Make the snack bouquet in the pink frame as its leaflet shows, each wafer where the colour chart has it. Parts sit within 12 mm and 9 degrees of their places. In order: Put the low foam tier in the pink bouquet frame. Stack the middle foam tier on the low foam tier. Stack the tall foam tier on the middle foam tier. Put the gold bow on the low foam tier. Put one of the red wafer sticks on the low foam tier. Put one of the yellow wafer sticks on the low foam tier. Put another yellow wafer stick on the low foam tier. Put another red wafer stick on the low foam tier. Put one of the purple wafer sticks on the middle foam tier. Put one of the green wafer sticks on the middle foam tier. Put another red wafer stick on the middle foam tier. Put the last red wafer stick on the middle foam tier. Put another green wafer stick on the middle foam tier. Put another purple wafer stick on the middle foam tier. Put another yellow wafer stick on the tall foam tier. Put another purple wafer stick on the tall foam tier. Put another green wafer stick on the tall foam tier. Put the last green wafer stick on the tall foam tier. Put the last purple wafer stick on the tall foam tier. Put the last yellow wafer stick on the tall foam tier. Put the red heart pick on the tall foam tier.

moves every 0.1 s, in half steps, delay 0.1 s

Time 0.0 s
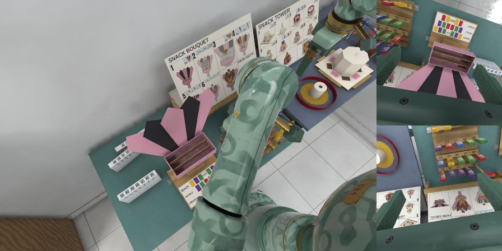C564 R583620360500600501422501438110e641580319 L521620300500600499422499438110e498580234

hold
B502504499
B507514497
B514527493
B520538490
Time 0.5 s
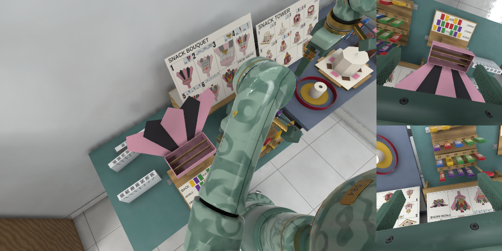C564 R582620360500600501422500438110e639580319 L520620300499600499422499438110e496580234

R486498496 B523544489
B524546489
B522543490
B518536491
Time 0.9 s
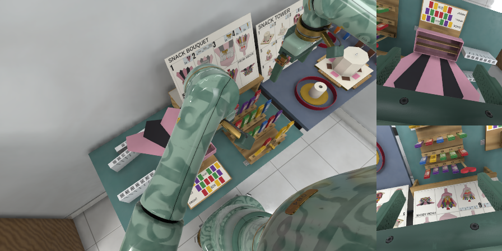C564 R563620356500600501420501440110e621580313 L500620298500600499420499440110e476580233

B512524494
B506511497
L508498499
hold
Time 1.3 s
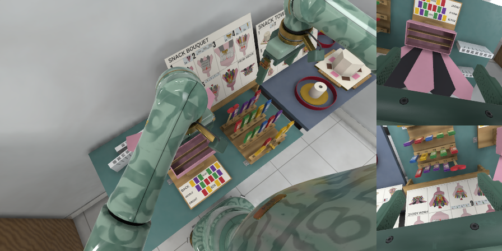C564 R553620353501600501418501442110e610580310 L489620297500600499419500442110e463580232

hold
hold
hold
hold
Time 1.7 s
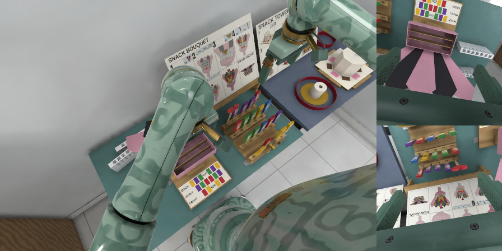C564 R554620354500600501418500442110e611580310 L490620297500600499419499442110e463581232

hold
hold
R504510499500490500460 L492508494502504499500
R501522496500480500460 L477516488503510501500
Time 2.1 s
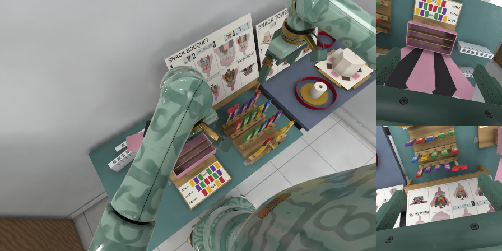C564 R554620354500600501419500441110e611580310 L490620297500600499418499442110e463580232

R502532493500472500460 L468524485503514501500
R505536494500466500467 L465528482504516501500
R507538496500464500500 L462530480506520500500
R507538496500464500500 L460532481504520501500
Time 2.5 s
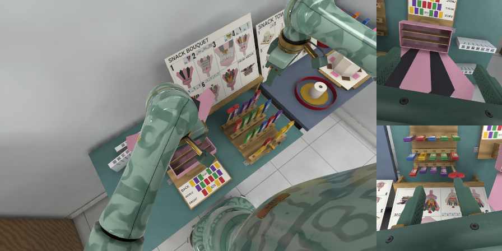C564 R555628353500600500435500424044e611581307 L483626293499600502412500452110e460582226

R507540496501464502500 L458534480504520501500
R507540496501464502500 L455536478507522502500
R506538494502464499500 L455536478507522502500
R506538494502464499500 L457534478504520501500
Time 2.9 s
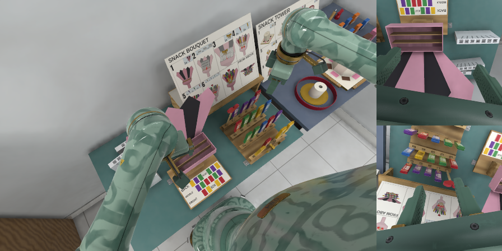C564 R556637352500600500458500409044e613582306 L473634289499600506406501467110e455582217

R506540494500464500500 L457534478504520501500
R505540496500466500500 L458534480504520501500
R505540496500464500500 L458534480506522500500
R505538494501464502500 L457534478507522502500
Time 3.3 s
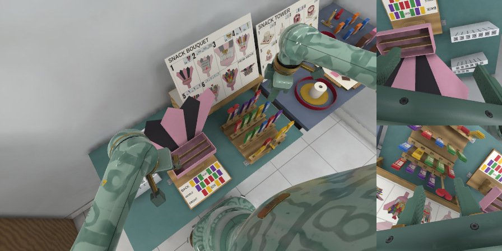C564 R558646351500600500484500401044e613582305 L464641284500600510402502482110e450581209

R506538494501464502500 L457536478505520503500
R507538496500464500500 L458534480504520501500
R507538496500464500500 L458534480506520500500
R505540496500464500500 L457534478507522502500
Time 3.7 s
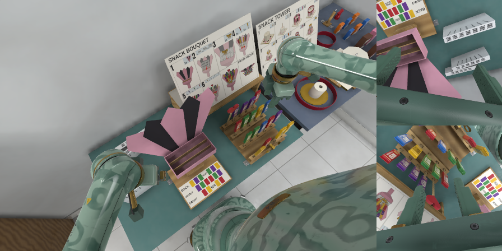C564 R559654350500600500512500401044e613582305 L454649280502599514400502498110e446579203

R506540494500464500500 L457534478505522503500
R506538494500466500500 L457534478504520501500
R507538496501466502500 L460530481504518501500
R505536496501466502500 L465528482504518501500
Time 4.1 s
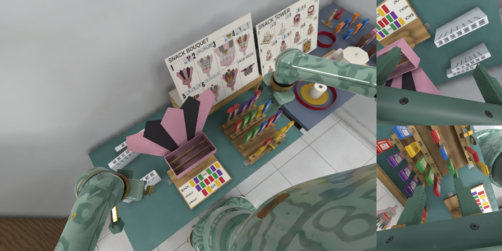C564 R560663349500600500538500407044e612582305 L445657275503598517401501514110e443577198

R505532496500470500500 L470524484504516501500
R503526497500476500500 L477520488504512501500
R503514497500486500500 L487510493
hold
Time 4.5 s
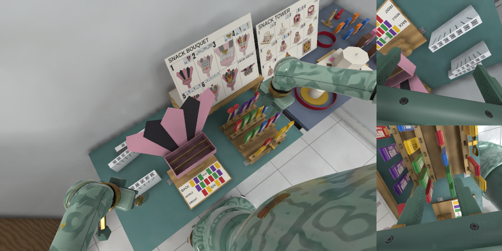C564 R561670348500600499556500417044e610582306 L439662272505598520403500524110e442576197

hold
hold
hold
R500506500e501504502 L499498498e499506496
R500514500e502512508 Le496512493
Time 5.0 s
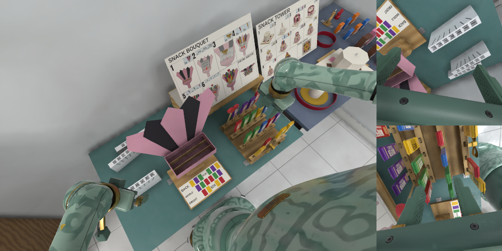C564 R561670348500600499557500418044e610582306 L439662272505598520403500524110e442576196

R500522500e506518511 Le491518492
R500526500e506520511 Le489520493
R500524500e504518511 L501500502e492518494
R500518500e504512511 Le492514496
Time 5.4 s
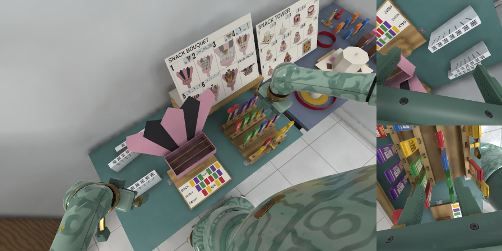C564 R561675348500600500557500418044e611586307 L439662272505598520403500524110e441580195

R500508500e503502510
hold
hold
hold
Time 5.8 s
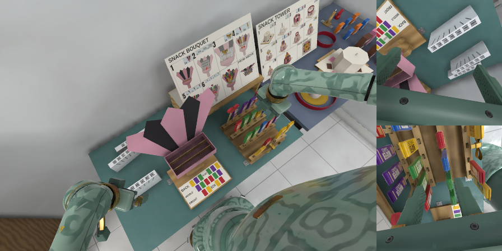C564 R561677348500600500557500418044e611587309 L439662272505598520403500524110e440581194

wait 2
R500498500
Re504504501 Le497504499
hold
Re509508501 L499498498e495508497
Re511510503 Le494510495
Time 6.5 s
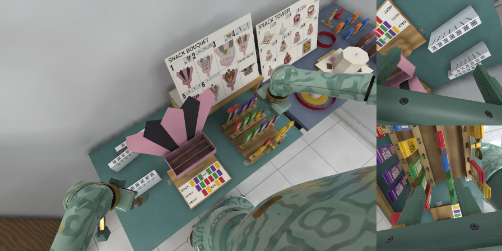C564 R561677348500600499557500418044e612588309 L439662272505598520403500524110e439582194

Re511512503 Le494512495
Re511512503 Le492510496
Re511514503 Le492512496
Re511516503 Le492514496
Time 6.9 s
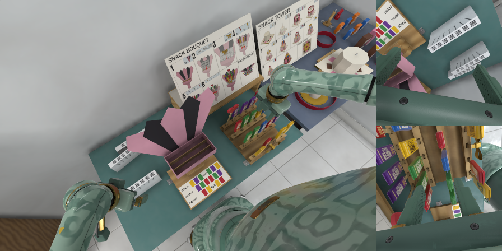C564 R561677348500600500557500418044e614590310 L439662272505598520403500524110e438584193

Re512516505 Le492516496
Re512518505 Le491516497
Re514520504 Le491518497
R500498500e514520506 Le490520495
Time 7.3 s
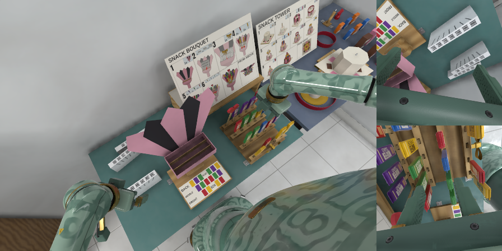C564 R561677348500600500557500418044e617594311 L439662272505598520403500524110e436587192

Re515522508 Le488520495
Re515522508 L500498500e489520497
Re513522508 Le489522497
Re513524508 Le489522497
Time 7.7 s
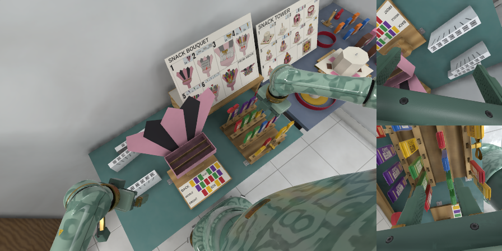C564 R561677348500600500557500418044e620599312 L439662272505598520403500524110e434592191

Re513526508 Le487524498
Re514526510 Le487524498
Re514524510 Le487524498
Re512524511 Le487524500
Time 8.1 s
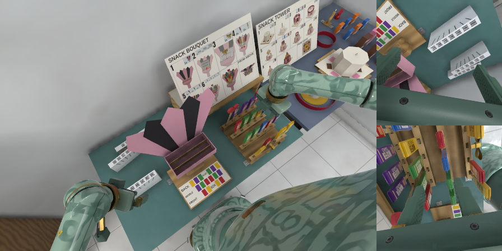C564 R561677348500600500557500418044e623604314 L439662272505598520403500524110e431597190

Re510524512 Le485524500
Re510524512 Le485524500
Re511524513 Le485524500
Re509524514 L499498498e486524502
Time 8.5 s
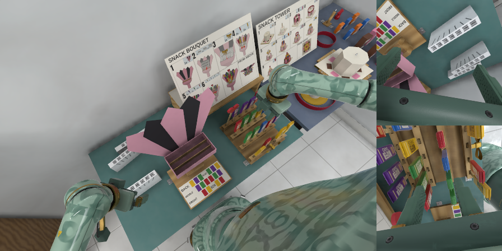C564 R561677348500600500557500418044e625609317 L439662272505598520403500524110e428602189

Re509524514 Le486524502
Re509522514 Le487524504
Re507522515 Le487524504
R500498500e507522515 Le487522504
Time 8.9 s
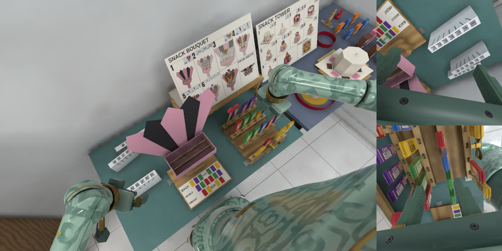C564 R561677348500600500557500418044e628614320 L439661272505598520403500524110e425608190

Re507522515 Le487524504
Re505522515 Le487524506
Re505520515 Le485522507
Re505520517 Le485522507
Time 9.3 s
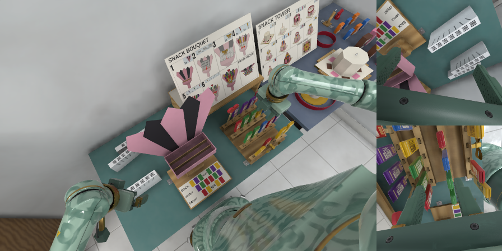C564 R561677348500600500557500418044e629619323 L439661272505598520403500524110e422613190

Re505520517 Le485522507
R500500500e504520518 L499502498e486524509
Re504520518 Le486524509
Re504518518 Le486522509
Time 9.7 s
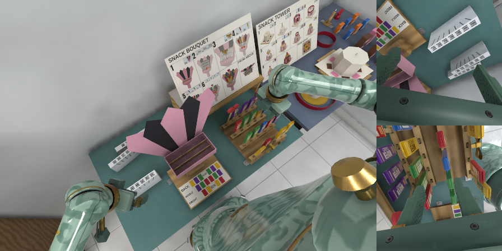C564 R561677348500600500557500418044e631623326 L439661272505598520403500525110e419618191

R499500498e503518516 Le485522511
Re503518516 L500500500498500501500e485522513
Re501518516 Le487522512
R500500500e500516515 Le487520511
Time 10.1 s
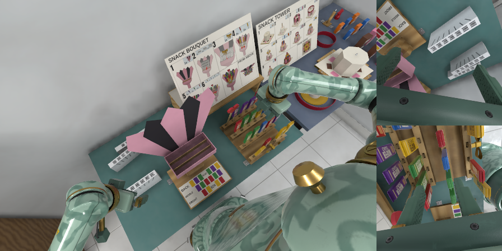C564 R561677348500600500557500418044e631628330 L439661272504598520403499524110e415623193

Re500516515 Le488518508
Re500514515 Le488518508
Re500516515 Le488518508
Re500516515 Le488518510
